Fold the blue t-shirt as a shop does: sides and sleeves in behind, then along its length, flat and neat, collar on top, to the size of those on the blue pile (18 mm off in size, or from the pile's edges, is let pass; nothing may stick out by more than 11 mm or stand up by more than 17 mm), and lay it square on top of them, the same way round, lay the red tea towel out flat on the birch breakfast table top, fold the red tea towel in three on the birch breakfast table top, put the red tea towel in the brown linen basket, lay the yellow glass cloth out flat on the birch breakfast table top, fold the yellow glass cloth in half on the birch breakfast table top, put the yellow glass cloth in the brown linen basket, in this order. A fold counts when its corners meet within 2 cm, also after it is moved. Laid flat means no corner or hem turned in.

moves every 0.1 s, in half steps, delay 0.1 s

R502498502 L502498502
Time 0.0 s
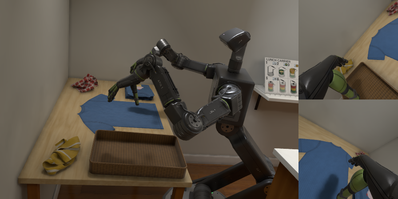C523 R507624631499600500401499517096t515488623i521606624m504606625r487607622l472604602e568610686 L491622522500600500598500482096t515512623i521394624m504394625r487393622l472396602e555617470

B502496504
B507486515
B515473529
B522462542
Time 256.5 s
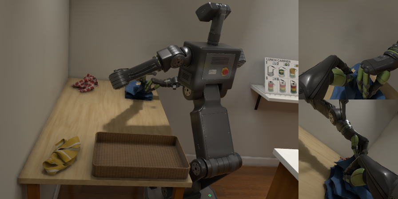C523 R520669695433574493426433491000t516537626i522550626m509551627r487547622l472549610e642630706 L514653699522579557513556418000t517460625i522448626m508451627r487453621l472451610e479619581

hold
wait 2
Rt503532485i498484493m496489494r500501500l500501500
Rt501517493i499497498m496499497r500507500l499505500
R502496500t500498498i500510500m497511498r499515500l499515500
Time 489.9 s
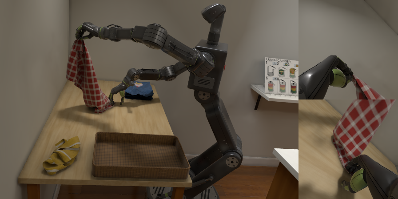C523 R472681649506600501401506485034t515522624i521571625m504571625r488572622l472574609e557635697 L419576611431567527563574476000t515461624i522450626m506453625r488453621l472451609e516550534

R500502502499500506500t499504500i500495500m500495500r500495500l500495500
R498502500499500504500t499504500i500495500m500495500r500495500l500495500
R498502500499500504500t500504500i500495500m500495500r500495500l500495500
R498502500499500506500t500505500i500495500m500495500r500495500l500495500
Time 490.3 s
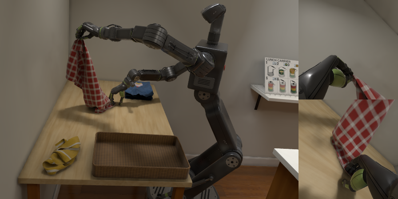C523 R471682649502600500401502485024t515526624i521566625m504565625r488566622l472568609e558636698 L419575611431567527562574476000t515461624i522450626m506453625r488453621l472451609e516550534

R498502500t500505500i500495500m500495500r500495500l500494500
R498502498500500502500t500505500i500495500m500495500r500495500l500494500
R496502499t500505500i500495500m500495500r500495500l500494500
R496500501t500505500i500495500m500495500r500494500l500494500
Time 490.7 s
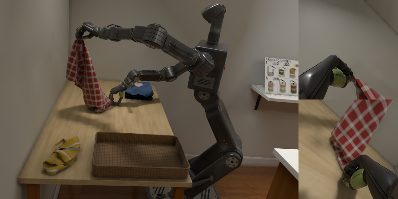C523 R470682649498600500401498485013t515532625i521560625m504559625r488560622l472562609e558637697 L419575611431567527562574476000t515461624i522450626m506453625r488453621l472451609e516550534

R498500500t500505500i500495500m500495500r500494500l500494500
R498500500t500505500i500495500m500495500r500494500l501494500
Rt500505500i500495500m500495500r500494500l501494500
R502502500t500506500i500494500m500495500r500494500l501495500
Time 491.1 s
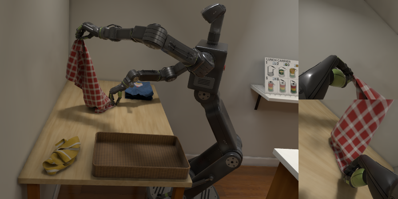C523 R469682649498600500401498485002t515537625i521554626m504553625r488553622l472554610e557636696 L419576611431567527563574476000t515461624i522450626m506453625r488453621l472451609e516550534

R502502500t500508500i500494499m500494500
Rt500511497i500494498m500497499
Rt502524491i499487495m501493497
Rt503536483i498480491m501490494
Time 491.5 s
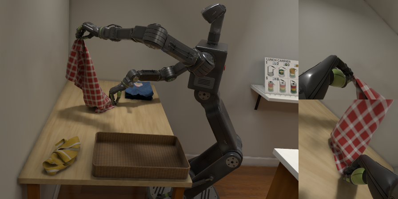C523 R468682648498600500401498485000t515537627i521552626m503550627r488547622l473549610e557636696 L419575611431567527562574476000t515461624i522450626m506453625r488453621l472451609e516550534

Rt504538482i497479491m501489494
Rt504537482
hold
hold
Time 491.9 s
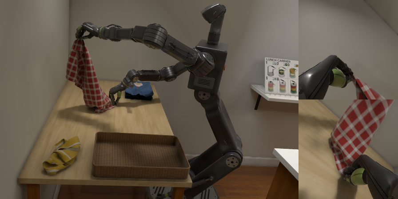C523 R468682648498600500401498485000t515538626i521550626m501550626r488547622l473549610e557636696 L419576611431567527562574476000t515461624i522450626m506453625r488453621l472451609e516550534

Rt504538482
hold
hold
hold
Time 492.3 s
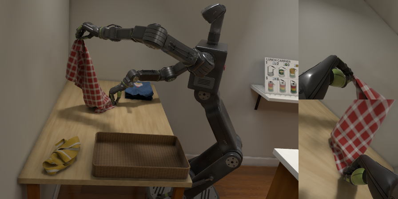C523 R468682648499600500401499485000t515538626i522550626m501550626r488547622l473549610e557636696 L419576611431567527562574476000t515461624i522450626m506453625r488453621l472451609e516550534

hold
hold
hold
hold
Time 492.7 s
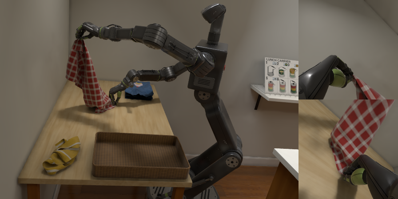C523 R468682648498600500401499485000t515538626i522550626m502550626r488547622l473549610e557636696 L419575611431567527562574476000t515461624i522450626m506453625r488453621l472451609e516550534

hold
hold
hold
hold
hold
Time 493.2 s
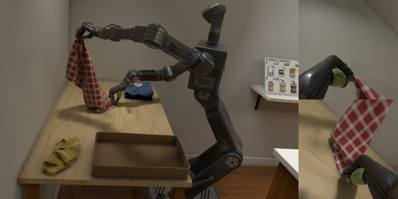C523 R468682648498600500401499485000t515538626i522550626m502550626r488547622l473549610e557636696 L419575611431567527562574476000t515461624i522450626m506453625r488453621l472451609e516550534

hold
R503492504499498504500 L511490494500498500500
R503480506499498508500 L522482487500496500500
R501464508498496512500 L535474479500494500500
R501454510496496515500 L543470474500494500500
R502450514496496517500 L544468471500494498500
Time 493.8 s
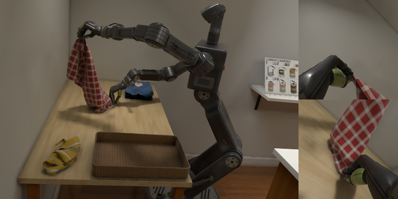C523 R468679649495600500401495484000t515538626i522550626m502550626r488547622l473549610e558636699 L422574609430567526563574477000t515461624i522450626m506453625r488453621l472451609e519548531

R500450514496496517500e508492529 L544470469498492498500
R498452514496496517500 L544470469498492498500
R496452517496496517500 L544472469500492498500
R499454518496496515500 L544472469500492498500
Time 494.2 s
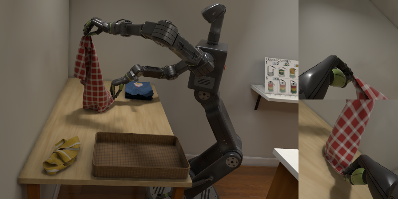C523 R467668652481598496404481481000t515538626i522550626m502550626r488547622l473549610e561635705 L432567601430568521565574481000t515461624i522450626m506453625r488453621l472451609e526544524

R499454518496496515500 L544472469500494498500
R499454518496496515500 L546474471500494498500
R497456521496494517500 L546474471498492498500
R497456523496494517500 L546474469498492498500
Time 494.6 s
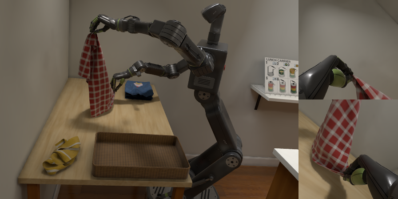C523 R466658656471595493407470478000t515538626i522550626m502550626r488547622l473549610e563634710 L441561594429569518567573484000t515461624i522450626m506453625r488453621l472451609e534543517

R498456525496496515500 L546474469500494498500
R496456525496496515500 L546476469500494498500
R496458525496496515500 L544478469500492498500
R497462523496496513500 L540480472500494498500
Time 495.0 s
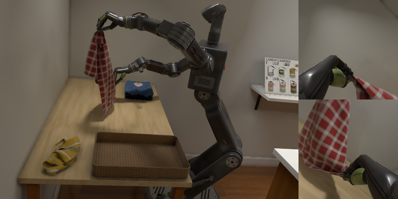C523 R465649660460591490412459476000t515538626i522550626m502550626r488547622l473549610e566633715 L450557587429570514568572487000t515461624i522450626m506453625r488453621l472451609e541543511

R497468521496496511500 L535482477500496498500
R498478516497498508500 L526486484500496498500
R499484510497498507500 L519490489
R501492506 L511494494
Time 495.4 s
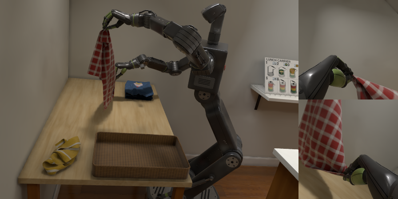C523 R463642664453587486416451475000t515538626i522550626m502549626r488547622l473549610e568631719 L457553581430570511570571490000t515461624i522450626m506453625r488453621l472451609e546545507

L506496499
hold
hold
hold
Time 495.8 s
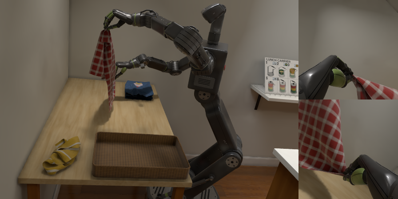C523 R463642665452587485417450475000t515538626i522550626m502549626r488547622l473549610e568631720 L458553580430571511570571490000t515461624i522450626m506453625r488453621l472451609e547546506

hold
hold
hold
hold
